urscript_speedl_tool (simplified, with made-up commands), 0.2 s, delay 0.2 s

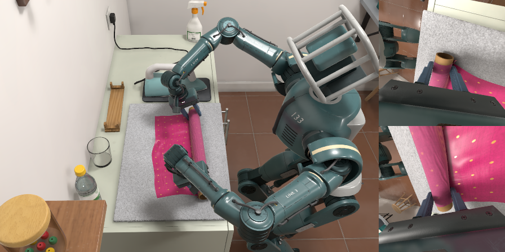R 23 1024 1002, 41 91 3, -91 41 -7, 41. L 51 1020 648, 41 91 6, -91 42 -8, 41. Base. Camera 1063, 0 74 68, 100 -1 0

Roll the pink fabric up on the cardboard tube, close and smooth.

right: speedl(in_tool([0.000, 0.000, 0.000, 0.00, 0.00, 0.00]), a=5)
right: rq_move(178)
left: speedl(in_tool([0.000, 0.000, 0.000, 0.00, 0.00, 0.00]), a=5)
left: rq_move(166)
set_base([0.000, 0.000, 0.00])
